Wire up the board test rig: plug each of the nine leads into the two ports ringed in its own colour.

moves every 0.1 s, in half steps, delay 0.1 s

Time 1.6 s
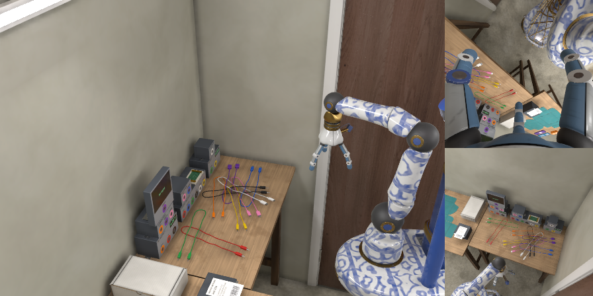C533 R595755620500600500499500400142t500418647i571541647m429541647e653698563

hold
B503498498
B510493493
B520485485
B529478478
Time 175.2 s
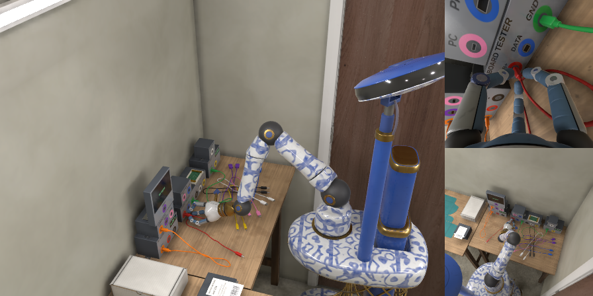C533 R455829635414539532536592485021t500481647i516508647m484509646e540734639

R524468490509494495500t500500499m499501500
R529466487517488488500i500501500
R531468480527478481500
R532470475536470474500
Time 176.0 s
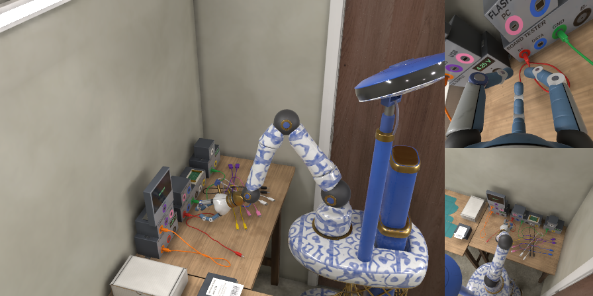C533 R467818626418552523557576531023t500480646i517510647m483510646e553715626

R526482464533460464500
R526482462528460464500
R524482463525458465500
R525486465522454464500
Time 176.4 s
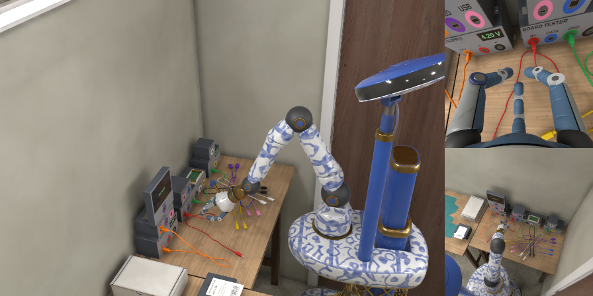C533 R473815618428568514560550563023t500480646i517510647m483510646e563706615

R525488467518452463500
R526488464512450465500
R525490467506450467500
R526492469502448466500
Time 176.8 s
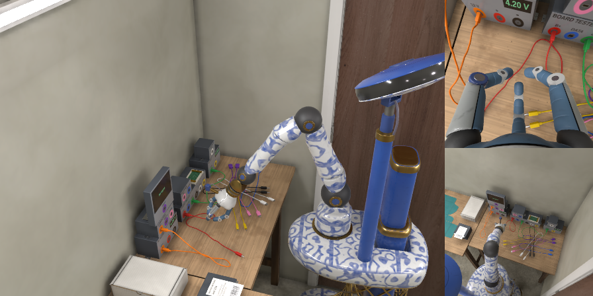C533 R478813611444583500543529585023t500480646i517510647m483510646e569702606

R524494471496446468500
R524496471493446471500
R523498474491446471500
R521500474487444473500
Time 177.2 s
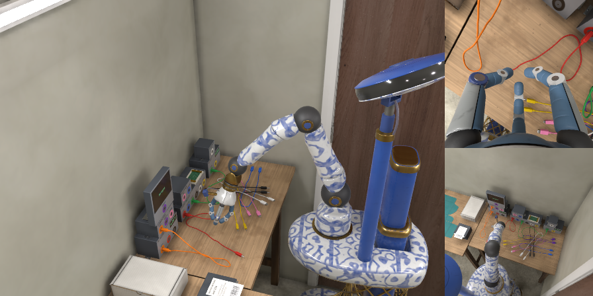C533 R484812604467593481514524596023t500480646i517510647m483510646e568703608

R517502476483444474500
R518506477482446476500
R518506477481446479500
R517508482479446479500
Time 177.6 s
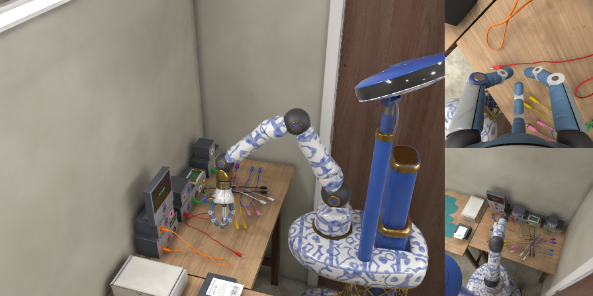C533 R488812599491593465485533593023t500480646i517510647m483510646e560707613

R515510483476446478500e438548536
R515512483476446478500e434556536
R515516483476448476500
R515520483476450476500
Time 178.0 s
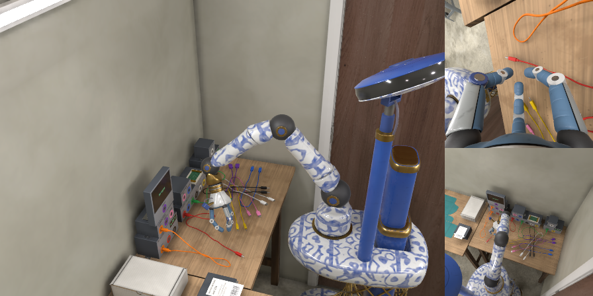C533 R493814594525585453455553572023t500480646i517510647m483510646e548716619

R514524483478456478500
R510524486481464479500
R509524489484472484500
R508524491488480487500
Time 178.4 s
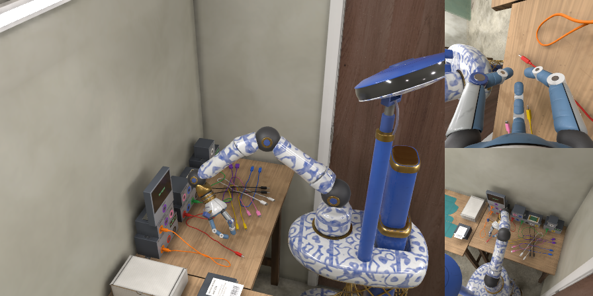C533 R496818591549573452447569550023t500480646i517510647m483510646e535730622

R508522493493488492500
R506518494
R503510497
R502506499
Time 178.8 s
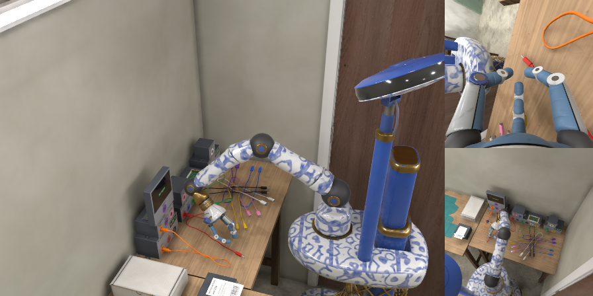C533 R498822590559566454447575540023t500480646i517510647m483510646e530737622

hold
hold
hold
R508514485502500499500
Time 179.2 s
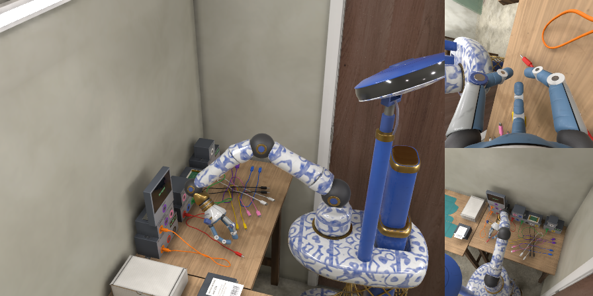C533 R498823590558567454447575541023t500480646i517510647m483510646e530738622

R514528470
R518536463
R517536467
R514530479
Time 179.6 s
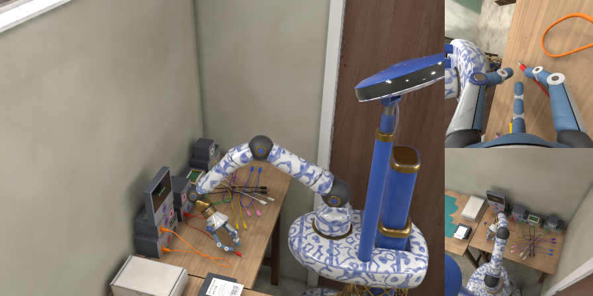C533 R501829584559567454447575541023t500480646i517510647m483510646e529738620

R509524489
R503516497
R500512500
hold
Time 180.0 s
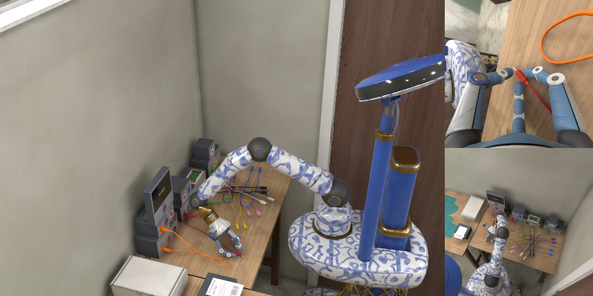C533 R502833582559567454447575541023t500480646i516509647m483509646e527740619

R500504500
hold
Rm500503501
Rt500502501i498501501m502501501
R502504499t500504500i496499500m504500500
Rt500505500i495499500m504500500
R502506499t500505500i495499500m505500500
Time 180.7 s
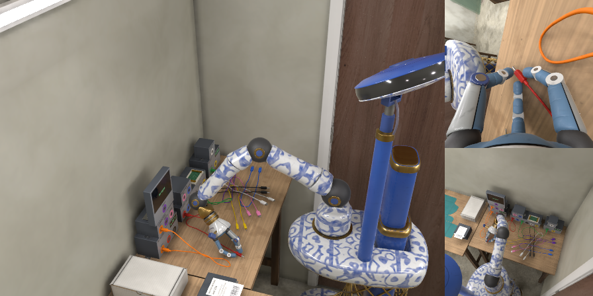C533 R502834582559567454447574541019t500482647i515507646m485507646e527740619

Rt500505500i496499500m504500501
R500506500t500505500i500502500m500503501
Rt500505500i500503500
Rt500505500
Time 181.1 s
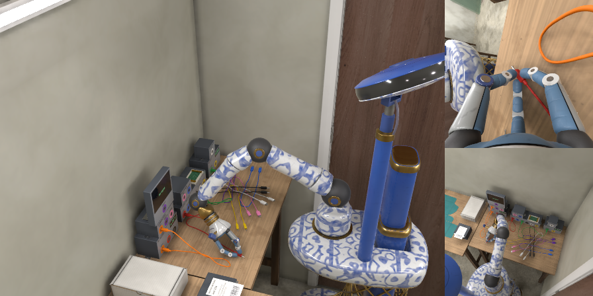C533 R502834582559567454447574541009t500488647i512504646m488504646e527741620

R500504500t500505500
Rt500503498i495501499m505501499
R500506500t500508494i488496494m513496494
Rt500514491i481492489m519492489
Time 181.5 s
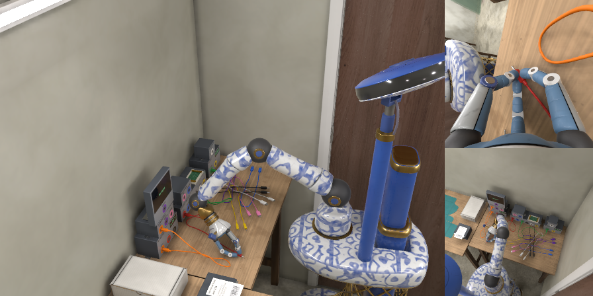C533 R502835582559567454447575541007t500491647i512504646m488504645e527741619

R500502500t500515491i481492488m519493488
R500496500t500514492i481493489m519494489
R498488501
R497480503t500511493i481493488
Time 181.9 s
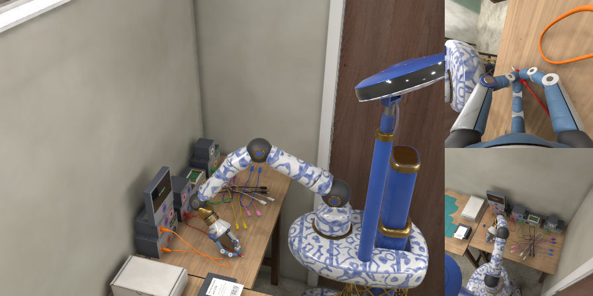C533 R502834582559567454447575541002t500495644i511503645m489503645e527741619

R495474504t500508495i480492487m519492488
R495470504
R495470504
R495474506
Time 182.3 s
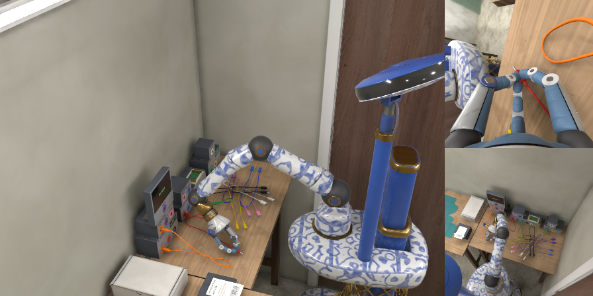C533 R501829582559567454447574541002t500496643i511503645m489503645e528738619

R497482503
R498490501t500507496i479492486m520493487
hold
hold
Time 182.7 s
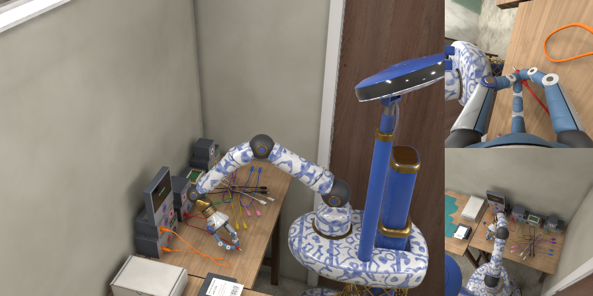C533 R501826583559567454447574541001t500496643i511503645m489503645e529737619

hold
R499492503502508499500t500506497i479493486m521493487
R497484503503518501500
R495482504503530503500
R491484505504540505500
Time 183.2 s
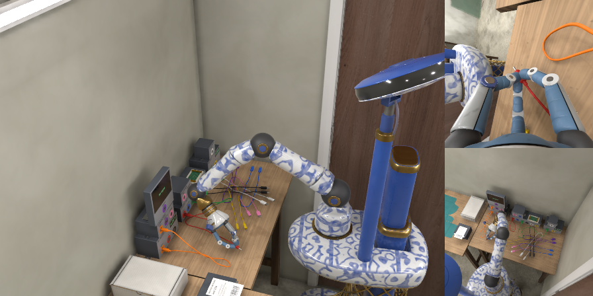C533 R500824583556567452450574545002t500496644i510503645m489503645e531735620

R490484507506552505500
R488486508506558505500
R486488509508560504500t500506497i478494486m522494486
R482492510508562504500
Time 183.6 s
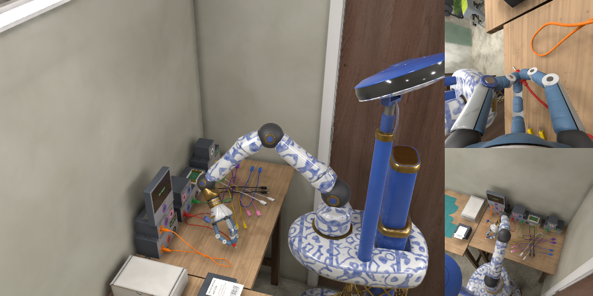C533 R498821584534571438466570562002t500496644i510503645m489503645e539726623

R480492510508562504500
R477494514509560503500
R475496514509560501500
R473498513509562501500
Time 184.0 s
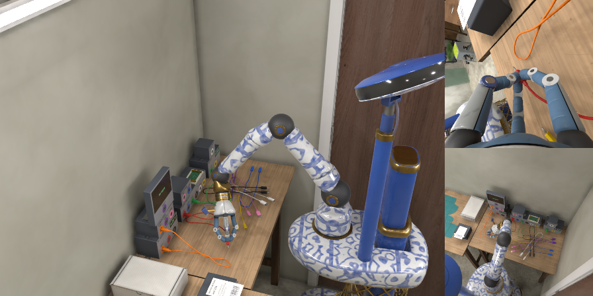C533 R493820586504575434495566575002t500496644i510504645m489504645e549717623

R469500514511560501500t500505497i478495486
R467500515511560501500
R464502513510560499500
R464502513510562497500t500504498m522494486
